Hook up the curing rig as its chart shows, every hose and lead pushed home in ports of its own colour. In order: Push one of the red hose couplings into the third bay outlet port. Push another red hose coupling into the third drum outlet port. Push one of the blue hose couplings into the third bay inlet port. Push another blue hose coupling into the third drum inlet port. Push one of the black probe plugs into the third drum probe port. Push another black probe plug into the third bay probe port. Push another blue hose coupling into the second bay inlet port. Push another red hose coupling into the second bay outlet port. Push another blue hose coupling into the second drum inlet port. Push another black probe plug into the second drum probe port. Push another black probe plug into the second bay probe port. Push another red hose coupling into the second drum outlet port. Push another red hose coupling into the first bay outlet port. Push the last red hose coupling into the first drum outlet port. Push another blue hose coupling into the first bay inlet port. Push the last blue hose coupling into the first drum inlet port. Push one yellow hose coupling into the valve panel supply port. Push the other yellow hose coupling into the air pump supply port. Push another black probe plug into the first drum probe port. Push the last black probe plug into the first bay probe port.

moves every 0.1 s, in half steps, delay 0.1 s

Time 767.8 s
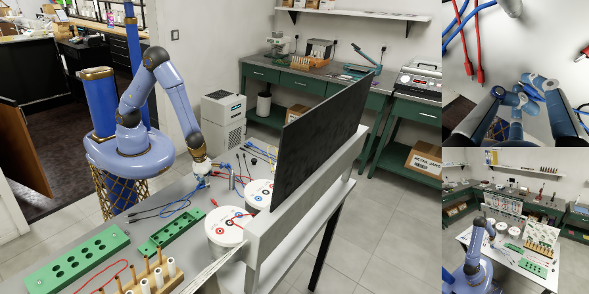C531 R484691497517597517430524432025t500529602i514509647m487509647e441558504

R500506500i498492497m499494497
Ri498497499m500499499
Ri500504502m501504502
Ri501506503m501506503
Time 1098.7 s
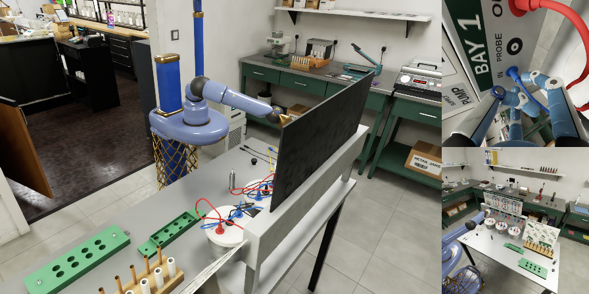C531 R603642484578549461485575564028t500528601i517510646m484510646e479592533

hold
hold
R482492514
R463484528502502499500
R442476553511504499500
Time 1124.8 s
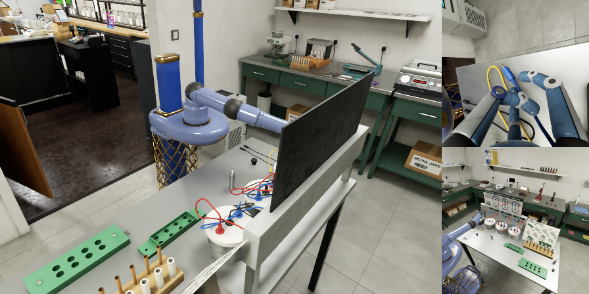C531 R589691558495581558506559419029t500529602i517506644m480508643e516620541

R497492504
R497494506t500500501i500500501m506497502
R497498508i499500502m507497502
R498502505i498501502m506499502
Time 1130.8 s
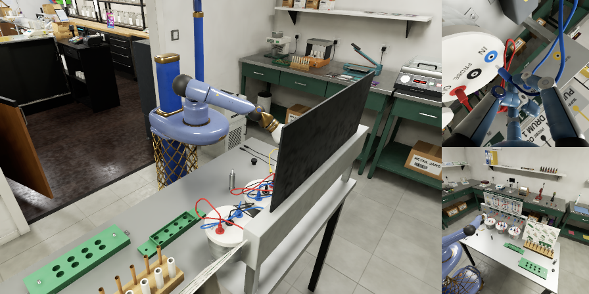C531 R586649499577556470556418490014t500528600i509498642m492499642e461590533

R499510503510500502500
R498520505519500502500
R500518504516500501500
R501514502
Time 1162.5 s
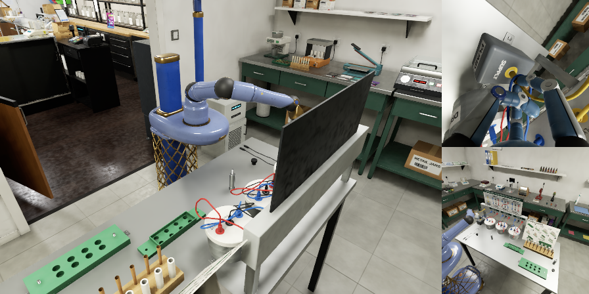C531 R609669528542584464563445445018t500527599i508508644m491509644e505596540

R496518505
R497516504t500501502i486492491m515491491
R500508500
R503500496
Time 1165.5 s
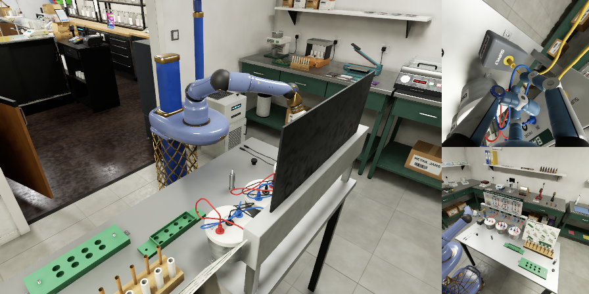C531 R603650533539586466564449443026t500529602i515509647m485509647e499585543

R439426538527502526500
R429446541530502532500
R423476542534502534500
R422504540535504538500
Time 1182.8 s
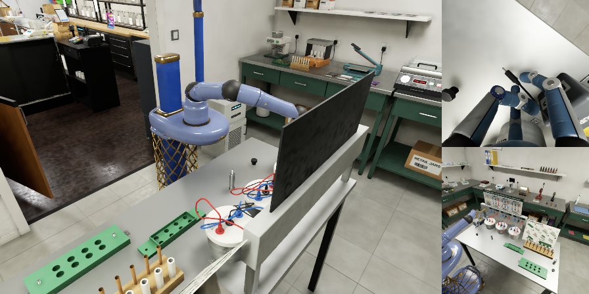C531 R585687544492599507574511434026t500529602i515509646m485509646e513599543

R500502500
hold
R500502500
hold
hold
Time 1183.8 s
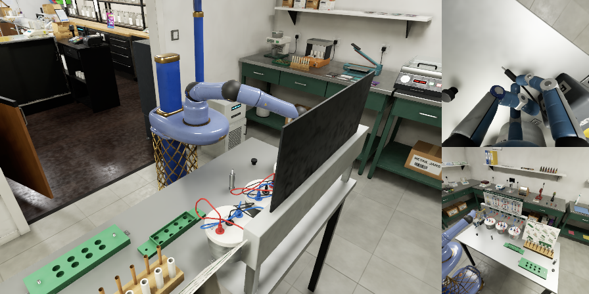C531 R585687544492599507574511434014t500529602i508502642m492502642e513599543

Ri484496489m516496489
Rt500500499i485498491
Rt500499498m515499491
hold
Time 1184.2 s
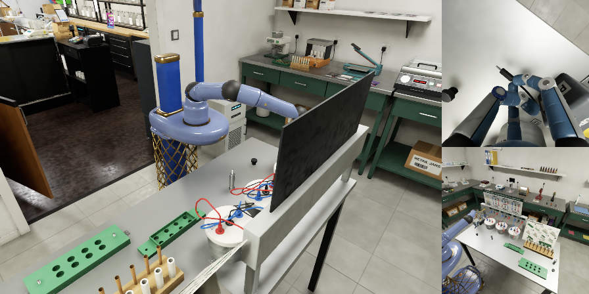C531 R585687544492599507574511434012t500528601i507499641m493499641e513599543

hold
hold
Rt500500501i508505501m492505501
Rt500501501i507504499m493504499
Rt500501502i507504499m493504499
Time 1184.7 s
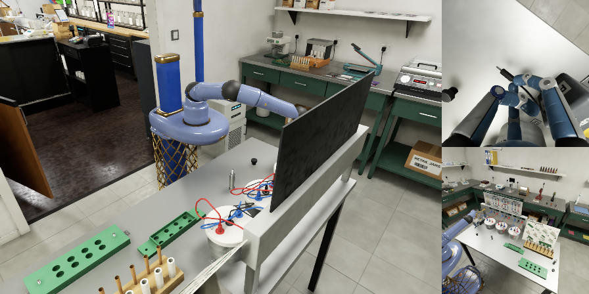C531 R585687544492599507574511434017t500528601i511502640m489502640e513599543

Ri509506503m491506503
Ri503505505m497505505
Rt500499498i499503503m501503503
Ri497501503m503501503
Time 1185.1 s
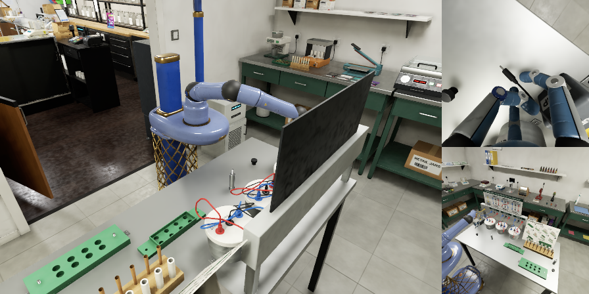C531 R585687544492599507574511434027t500528602i516508644m484508644e513599543

Ri499501502m501501502
Rt500500499i500501502m500501502
hold
Rt500500501
hold
Rt500500502
R496500502
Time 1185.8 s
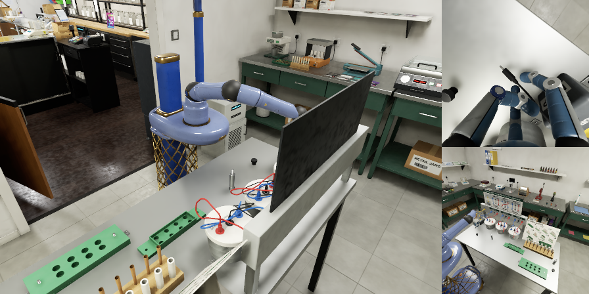C531 R585687544492599507574511434026t500528601i515509646m485509646e513599543

R496502505
R496502505
R495502503
hold
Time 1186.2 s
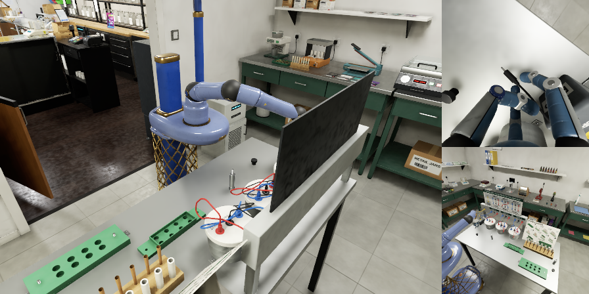C531 R584688545492599507574511434026t500528602i515509646m485509646e512599543

hold
hold
hold
R500500500i493496500m507496500
Ri485491491m515491491
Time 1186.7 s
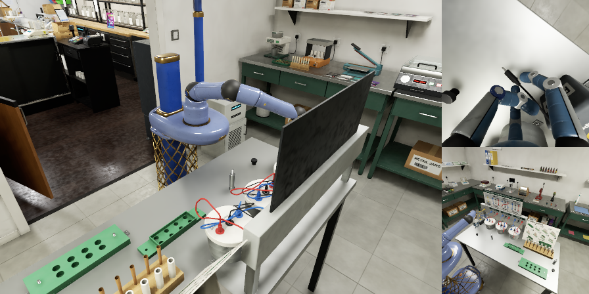C531 R584688544492599507574511434026t500528602i515509646m485509646e512599543

Ri485491491m515491491
Ri485492490m515492490
Ri484496490m516496490
Ri483498490m517498490
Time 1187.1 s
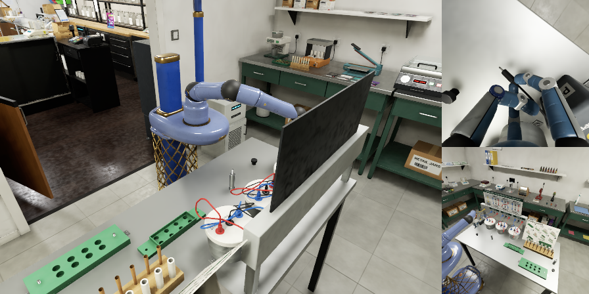C531 R584688544492599507574511434014t500528602i509500643m491500643e512599543

Rt500500499i483499490m517499490
Rt500500498
hold
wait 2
R500478500
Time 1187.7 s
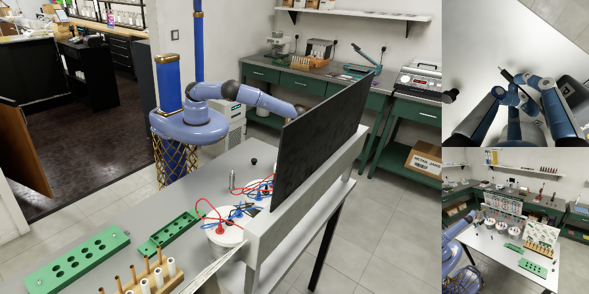C531 R584688544492599507574511434014t500528600i509500642m491500642e512599543

R500456500499496498500
R498440501497474495500
R497432499494448489500
R496426497494434488500
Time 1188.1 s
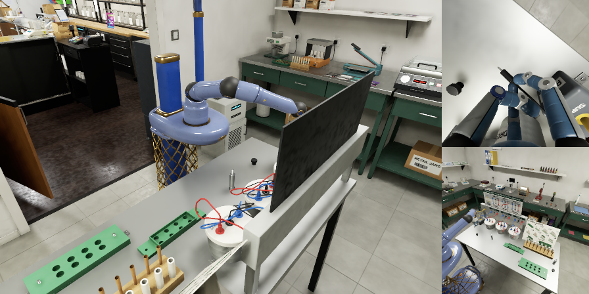C531 R584679545494600505582508443014t500528600i509500642m491500642e509592543

R494422497491430487500e463454503
R493420495489430488500e463454506
R494420492488430490500
R492420488486428491500
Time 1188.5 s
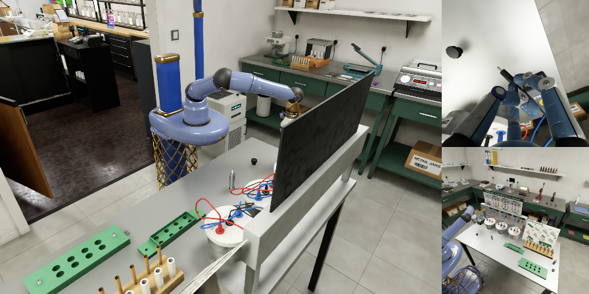C531 R583663543503600497599497490014t500528600i509500642m491500642e501583544

R490422485485428492500
R488424481484430495500
R489424479482430496500
R488426472480430497500
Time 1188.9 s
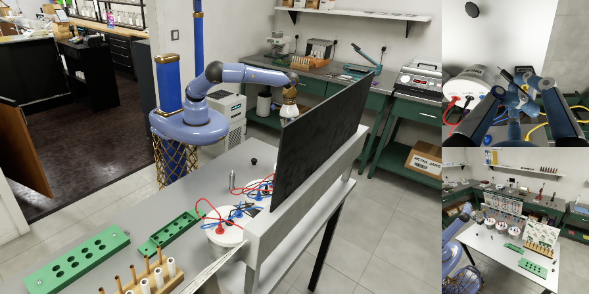C531 R581646540511599490591494540014t500528600i509500642m491500642e492577544

R484428470479430498500
R483432464478430500500
R483432459476432501500
R482436453476434501500
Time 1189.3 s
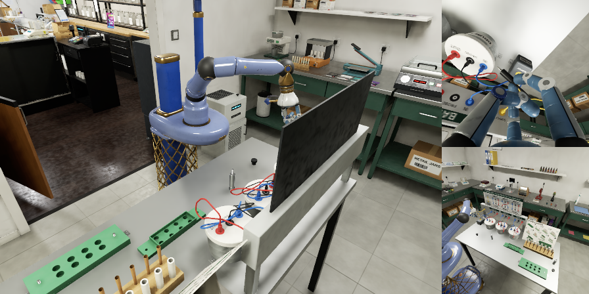C531 R578632533519597482560503580014t500528600i509500642m491500642e484574544

R483440446474434502500
R483448437472434503500
R486456429471436504500
R490472420469438505500
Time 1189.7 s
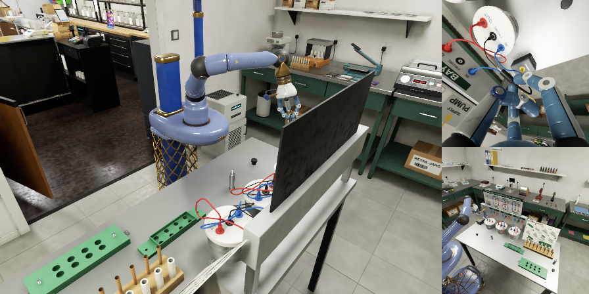C531 R575620521527593476517520597014t500528600i509500642m491500642e477575542

R496488414469440505500
R504514412470444507500
R510534414468446508500
R518556421468450508500
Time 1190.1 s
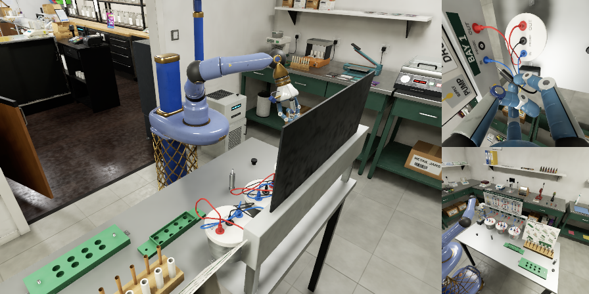C531 R575618505534589471480537591014t500528600i509500642m491500642e476579539

R524570429470454507500e507556470
R533580438472458508500
R540584443474464507500
R545576452480474506500
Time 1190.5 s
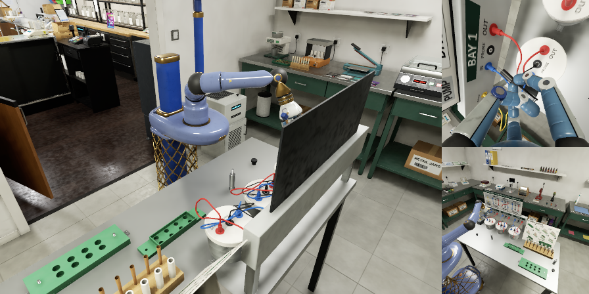C531 R581633488539585465446552566014t500528600i509500642m491500642e479593532

R542560460486482503500
R533538472
R522522482
R513510491
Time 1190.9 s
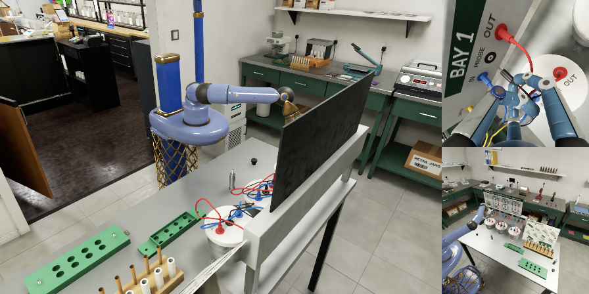C531 R588644480542583463438556555014t500528600i509500642m491500642e486599531

R507504496
hold
hold
R500500500
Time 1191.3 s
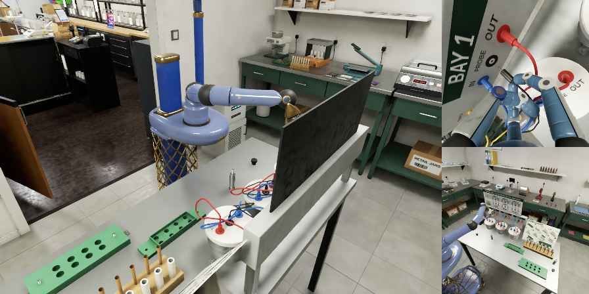C531 R590644479542583462439556555014t500528600i509500642m491500642e487600531

hold
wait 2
R508494489506496508500
R512492480512494514500
R514496484510496511500
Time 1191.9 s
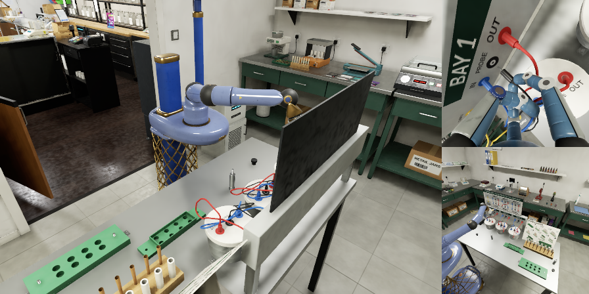C531 R591644477538586467435551556014t500528600i509500642m491500642e494601533

R510500493505498504500
R507500496
R507502496
R507504496
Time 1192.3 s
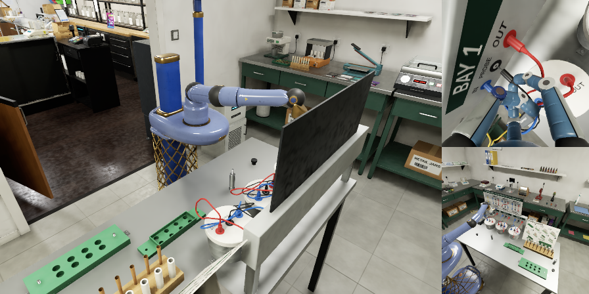C531 R593644476537588469433548557014t500528600i509500642m491500642e499602535

R507502496
R507500496
R506498495
hold
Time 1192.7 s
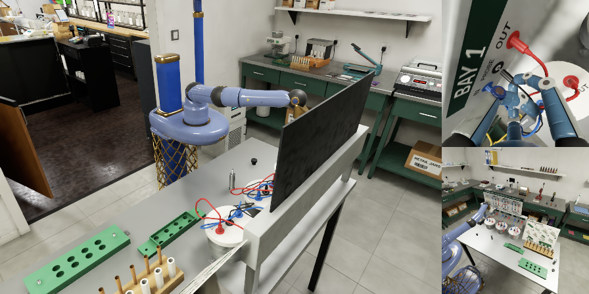C531 R594644475537588469433548557014t500528600i509501642m491501642e502603536

R501500497
hold
hold
R501498497491502491500
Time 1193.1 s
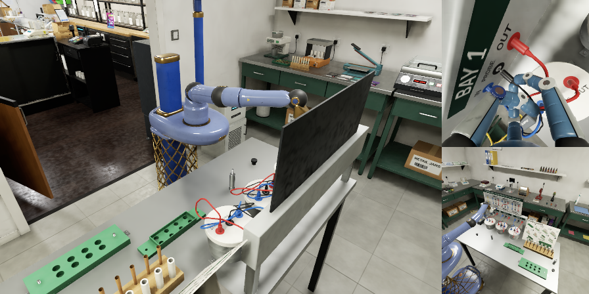C531 R594644475537588469433548557014t500528600i509501642m491501642e502603536

R501498497485504483500
R498498496482502478500
R502498499484502477500e441482486
R502498499484502477500
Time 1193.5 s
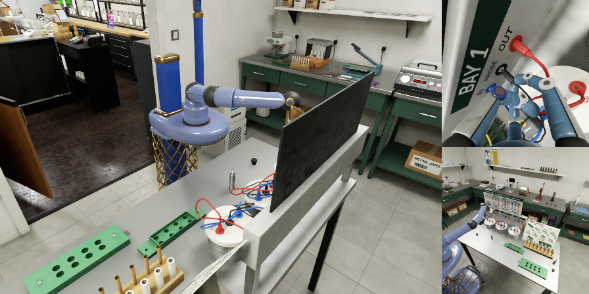C531 R594644475546579460440561552014t500528600i509502642m491502642e493602532

R501500497485502479500
R502500495484502477500
R503500494482504478500
R507500492482502478500
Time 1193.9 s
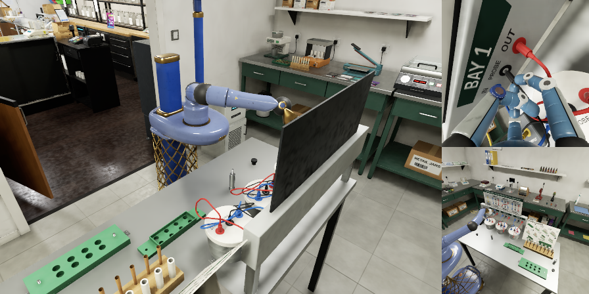C531 R594643474557564449453577544015t500528600i509502642m491504643e481598531

R510500493485502479500
R512500489490502485500
R515498485
R516494483t500500499
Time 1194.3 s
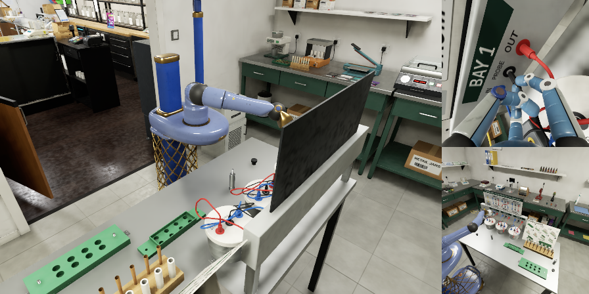C531 R595643474562555444461583539015t500528600i507505642m493508642e479599530

R515492481
R513494482
R511496483497500499500t500500501
R506500490
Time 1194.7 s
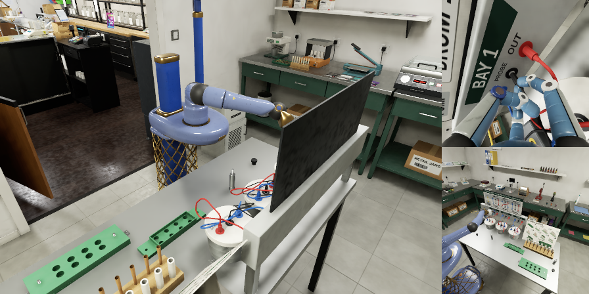C531 R596642473562555445461583539019t500528599i507509643m493512643e480599530

R501506497
R496506502
R493504504
Rt500500502i485495491m516492490
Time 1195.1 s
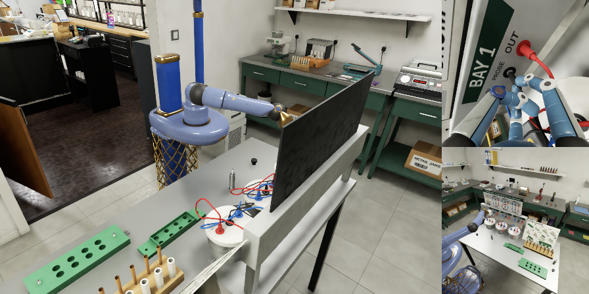C531 R595643474562555444461584538015t500528600i507504642m492507643e478599530

R496498502t500500499i485497491
Rm517495490
hold
R499498498
R504498495t500500501
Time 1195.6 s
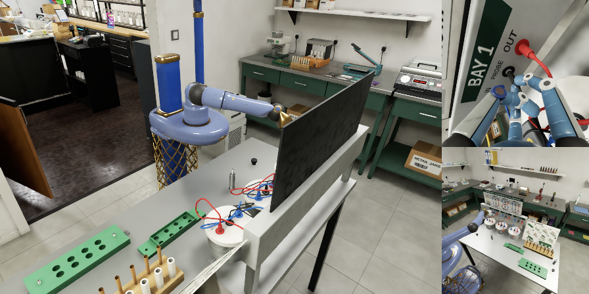C531 R595644474562554444461584538015t500528599i508502642m491506643e478599530

R510500493
R516498492
R520498490t500500502
R518496486
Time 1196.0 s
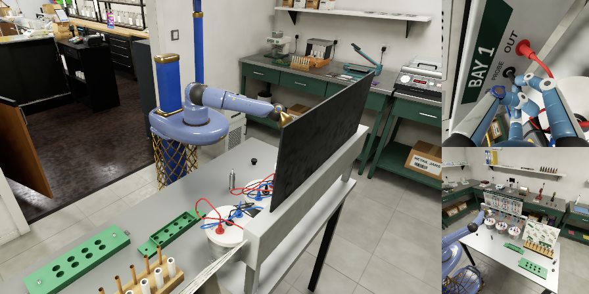C531 R596643474562555444461584538016t500528600i508504642m492508643e479599530

R517494485
R514494484t500500498
R511494483
R509496482
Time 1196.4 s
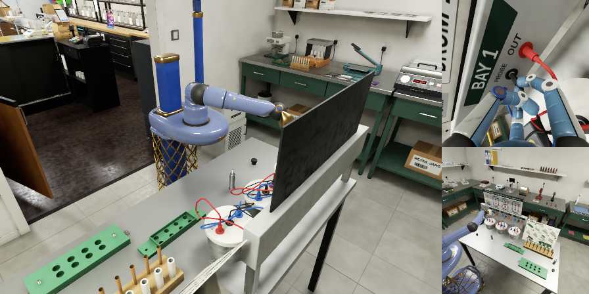C531 R596642473562555444461584539021t500528601i507508641m491514644e480599530

R510494484
R510492484
R511490486
R514494488
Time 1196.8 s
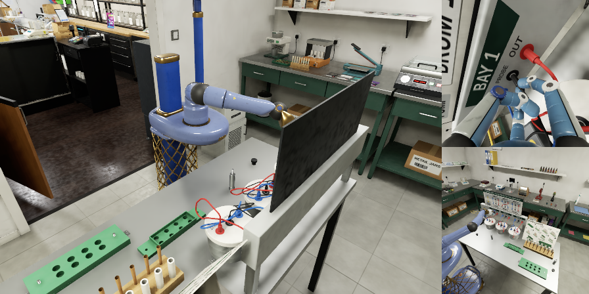C531 R596642472562555444461583539024t500528600i506511642m490517645e480599530

R515498490
R507504496
R499510503
R495510507
